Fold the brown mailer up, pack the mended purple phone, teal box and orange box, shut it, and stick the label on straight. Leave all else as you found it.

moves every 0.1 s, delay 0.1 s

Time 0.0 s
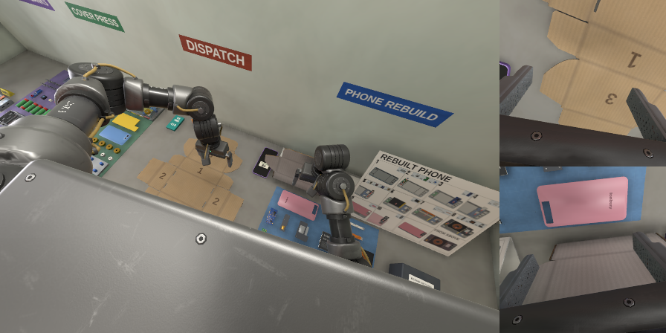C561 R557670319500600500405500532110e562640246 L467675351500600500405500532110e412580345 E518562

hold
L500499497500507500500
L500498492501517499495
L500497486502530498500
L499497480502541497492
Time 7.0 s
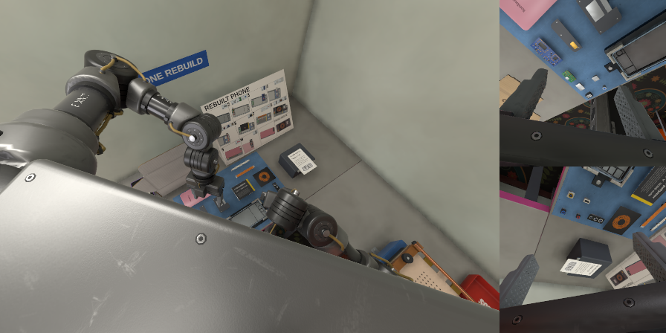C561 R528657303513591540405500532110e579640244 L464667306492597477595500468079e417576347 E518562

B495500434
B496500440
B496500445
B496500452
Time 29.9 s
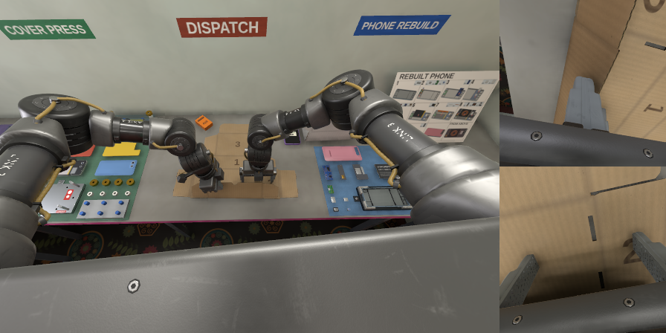C560 R508683339500600501600500501110e556577337 L471672325521598500500500600000e402576320 E494560

L453503465494501500500e456496479
R500515499 L454510466491501500500
L460514472490501500500
L470514483493500500500
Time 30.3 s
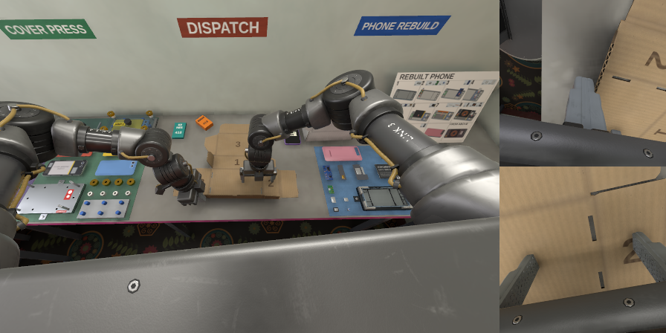C560 R509684339500600501600500501110e557577337 L455673312521598494502506600000e387575312 E494560

L484515511502500500500
L497515539511500500500
L507511555512500500500
L515508554e525500517
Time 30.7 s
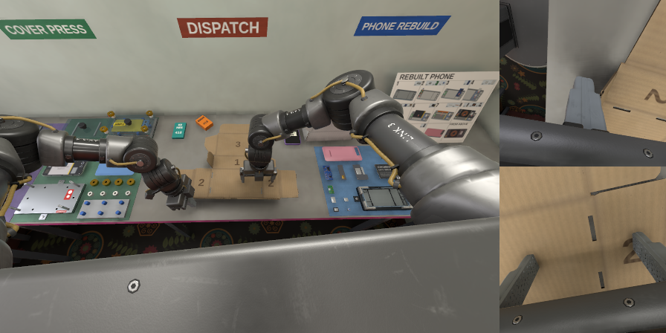C560 R509684339500600501600500501110e557577337 L448677313521598494502505600000e382577308 E494560

L528505541
L539501526
L545500505
L545500492500501501500
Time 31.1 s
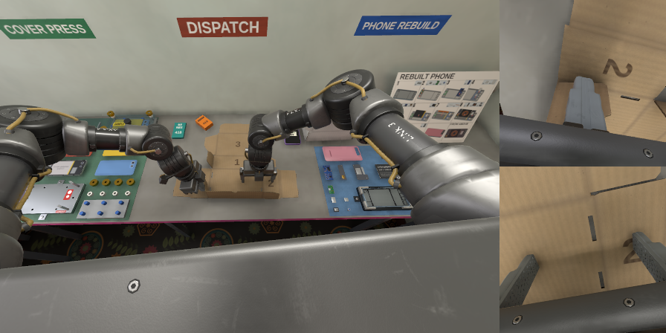C560 R509683338500600501600500501110e557576337 L457679328521598500502500600000e392577314 E494560

L543498502503505502500
R500513499 L539496519505508504500
R500502499 L525497523504507503500
R502489500499500500475 L511499513503507503519e519492508
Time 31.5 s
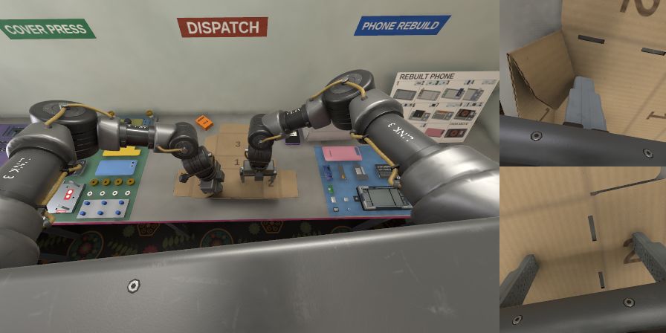C560 R509683339500600501600500501110e557577337 L474678329519598502507496600000e408579320 E494560

R513481509500501500500 L501500505506518506500
R524476520500502500460 L501499502510534511539
R534480526500502499460 L503499502513545515500
R536483529500501500460 L504501504513548516538e540484510
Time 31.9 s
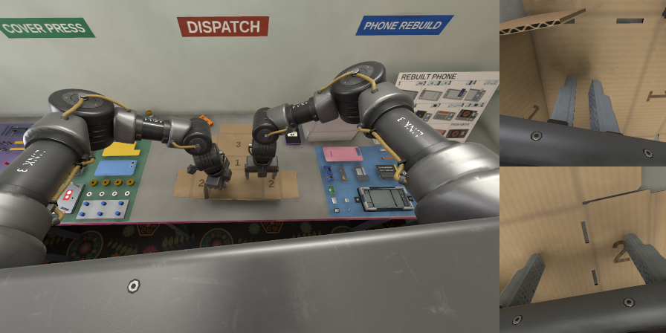C560 R514678341500600500600500500087e563572337 L477677332512599506531490595023e418575322 E494560

R534491528500501500461 L503503504512548515500
R529498527500501500460 L501505504511548514533e526496503
R526506525500501500465 L500506502511548513500e513507499
R524512522500500500470 L500506501509546512523e505512497
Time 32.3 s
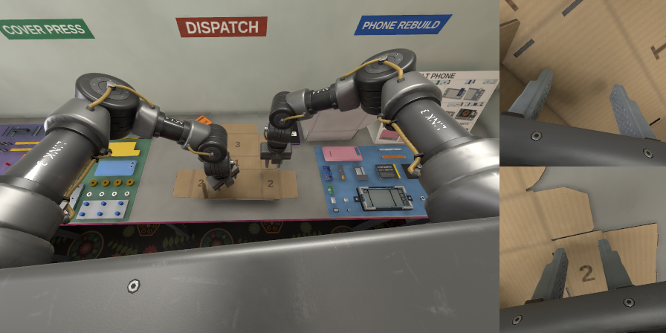C560 R526674351500600500600500498030e572567338 L477678333500598519583489555075e429571325 E494560

R520520517 L501506500507540510500e500511497
R513525511 L502506501505531508500e495512497
R506519506 L501508500503517504500e495513496
L499510500
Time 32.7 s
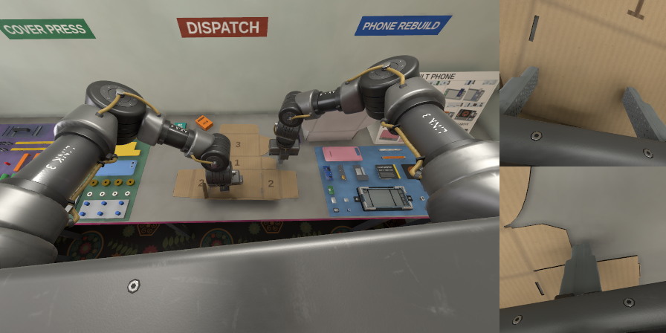C560 R534680358500600500600500498000e575571337 L478680334500595530600499504098e430575324 E494560

L499510500501501500500
L500510499
L500509499
L500511499
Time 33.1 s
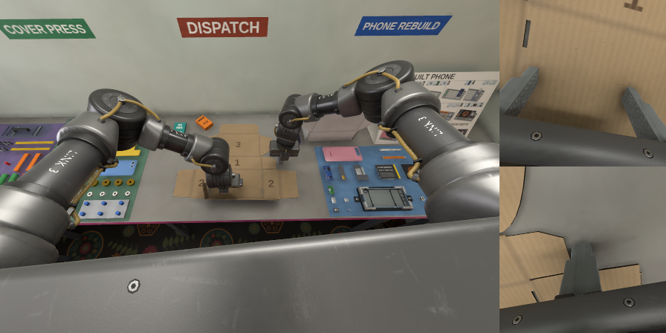C560 R534682359500600500600500498000e575572337 L478683334501595532600500498098e430578324 E494560

L500512499
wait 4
R500501502
R500501503
hold
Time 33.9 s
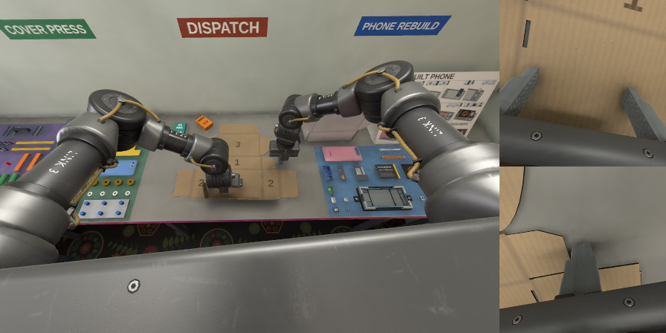C560 R534682359500600500600500498000e574572337 L478683335501595532600500498098e429578324 E494560

hold
hold
R499505501 L500513499
R498508501500501500500
R497509501
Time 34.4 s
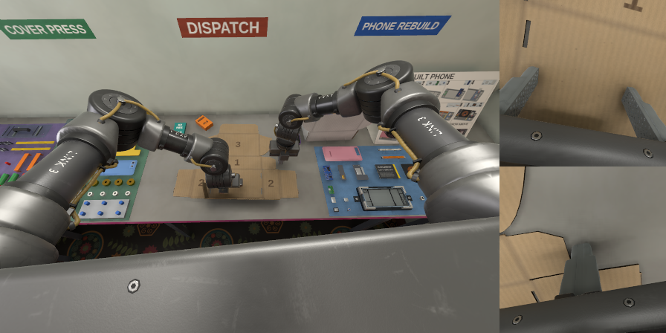C560 R534682360500600500600500498000e574572337 L478683335501595532600500498098e429578324 E494560

R497507502 L500514499
R496504501
R494503501
R492503501
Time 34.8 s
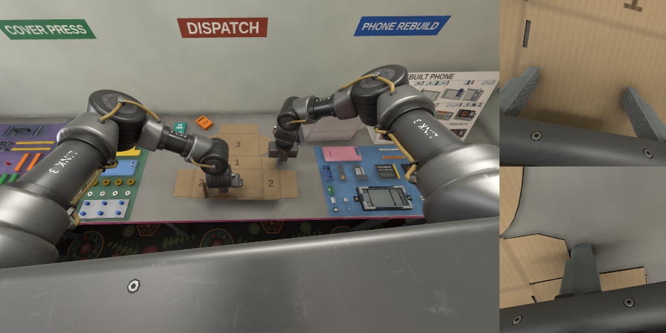C560 R534684360500600501600500497000e573574337 L478683335501595533600500498098e429579324 E494560

R491501502
R492496502
R495490502
R491483502
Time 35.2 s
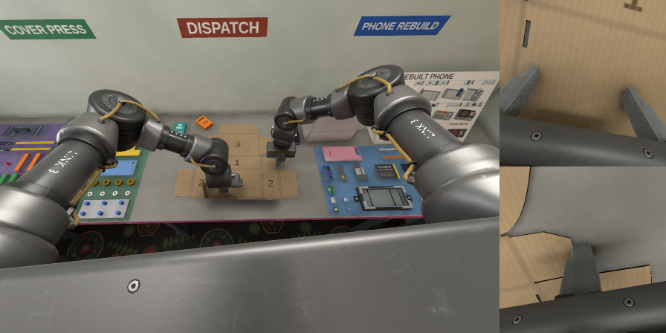C560 R532684360501600500600499498000e571574337 L478683335501595533600500498098e429578324 E494560

R487479502
R479476502
R471477502
R460482502
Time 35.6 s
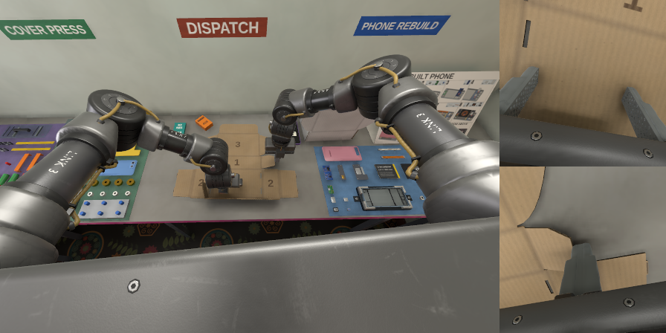C560 R529676360502600501600498497000e570569339 L478683335501595533600500498098e428578324 E494560

R451491503
R450505503500500507500e470506499
R456515503500500513500e487514497
R467526502500500516500
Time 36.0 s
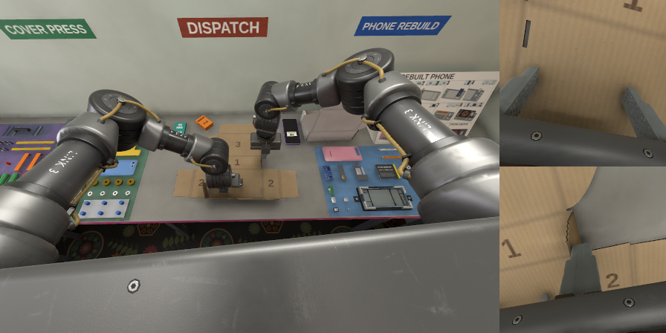C560 R513671360498600500600502498000e560567339 L479683335501595532600500498098e430578324 E494560

R478528501500501514500
R493513493500508506500
R508492482499518496500
R520472468497530489500
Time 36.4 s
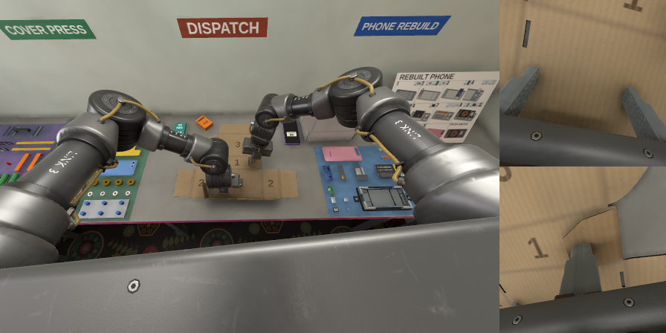C560 R504680359482598501598518495000e561575337 L478683335501595532600500498098e429579324 E494560

R529465457495539487500
R532470448494545492500
R534479443494547499500e543500497
R534487439494549504500e553509492
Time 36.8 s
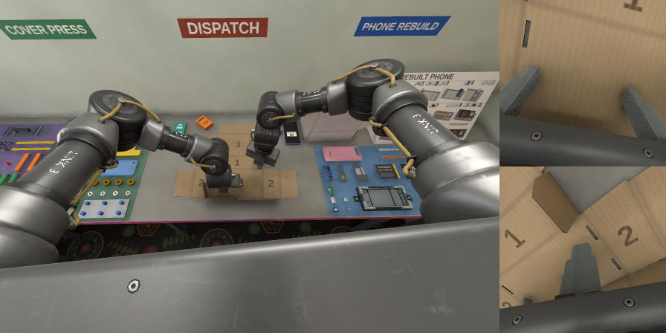C560 R512668344496600501587504451000e569571338 L478683335501595533600500498098e429579324 E494560

R532493439494549507500e552513488
R524509438489550507500
R515524441485549506500
R506533453484539505500
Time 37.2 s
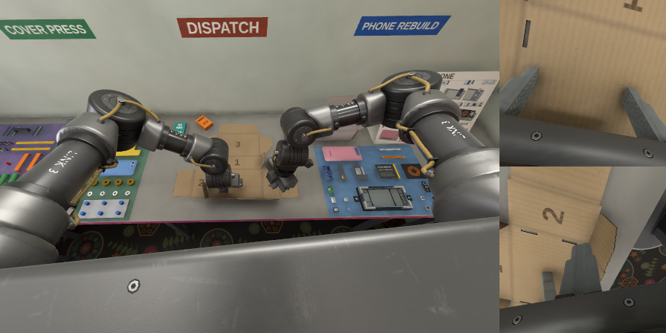C560 R524665320488599499539504408000e588576334 L478683335501595533600500498098e429578324 E494560

R501532469487529504500
R499528507499515502500
R497525540509507500500
R491515558511501500500e491498504
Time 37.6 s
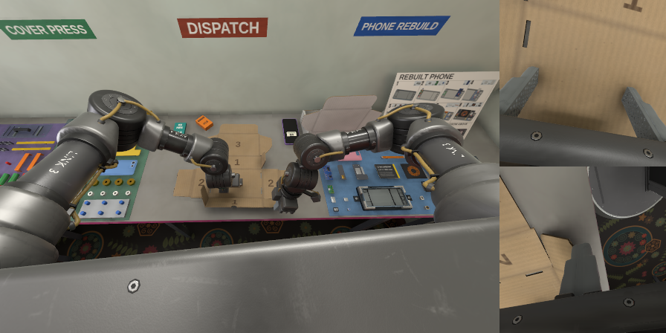C560 R525676307479597491499490400000e596589327 L478683335501594533600500498098e429579325 E494560

R485506553506500500500
R473501540
R462500525
R455501506
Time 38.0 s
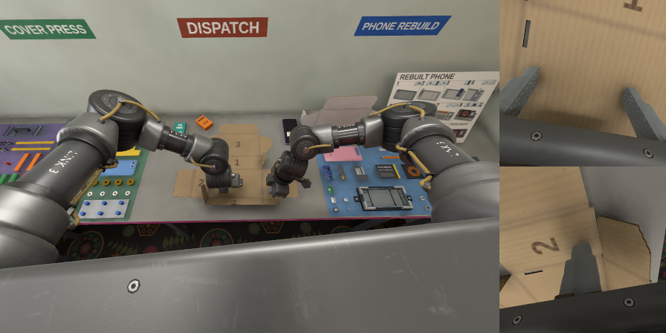C560 R520679325479598500497500400000e591588328 L478683335501595532600500498098e429579324 E494560

R458498494500500499521
R479488506497500496500
R501477528495500493540
R515472542493500491528e488464516
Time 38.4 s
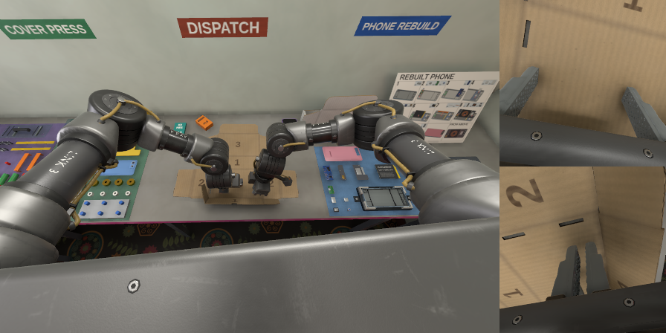C560 R505678326481598499498499400016e576589332 L478683335501595532600500498098e430579324 E494560

R516475540493499491536
R515479536493499491500
R513483534493499492531e480472509
R512491536493499493500e473473508
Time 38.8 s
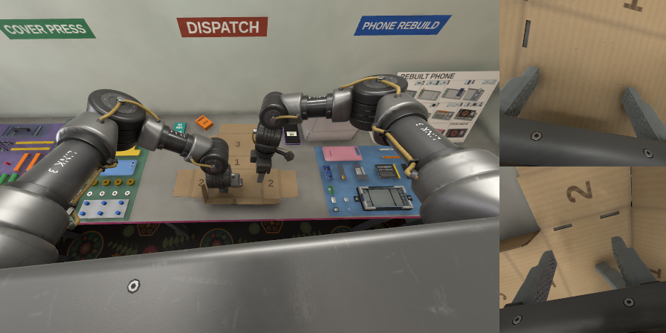C560 R511667341493599491498491400066e571576337 L478682335501595532600500498098e429578324 E494560

R510499540493499494520e468478504
R508509539494500497500e466493502
R504514534496500499500
R502513522498500500500
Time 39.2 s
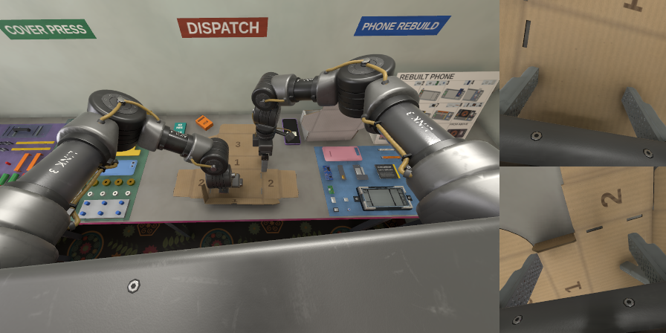C560 R515666354500598481498481402100e560569339 L478683335501595532600500498098e429579324 E494560

hold
hold
hold
hold
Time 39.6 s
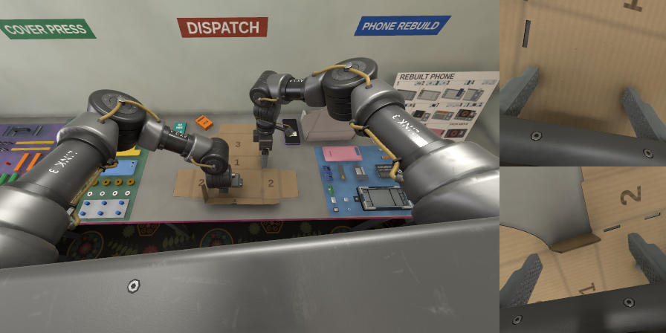C560 R515669359500598480498480402100e554571338 L478683335501595532600500498098e429578324 E494560

hold
hold
R501502502
R501503502
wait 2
